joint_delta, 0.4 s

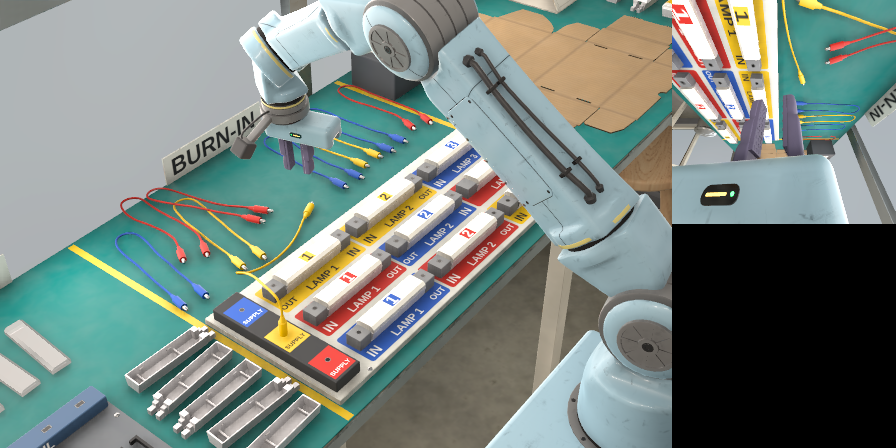R joints -10 43 -21 83 -6 64 46, 651 -48 964, 2 -9 -100, 97 25 0, 21. Torso joints 518. Base. Camera -180 798 1750, 53 -59 -61, -77 -64 -4

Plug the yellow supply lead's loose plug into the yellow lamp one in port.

R460580445496469350568500
